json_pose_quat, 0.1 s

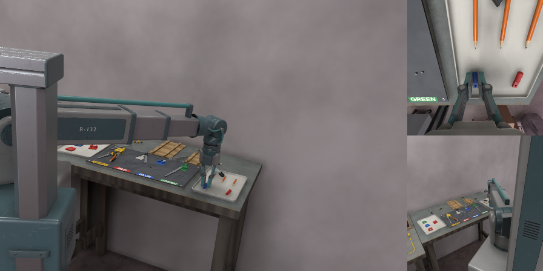R 399 -571 22, 0 0 -100, -40 -92 0, 10. Base. Camera -797 -334 607, 94 -16 -31, -12 -98 13
{"arm": {"position": [0.399, -0.571, 0.022], "rotation": [0.002, 0.979, -0.202, 0.001], "gripper": 0.010}, "base": [0.000, 0.000, 0.000]}

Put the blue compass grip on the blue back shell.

{"arm": {"position": [0.399, -0.571, 0.023], "gripper": 0.008}}
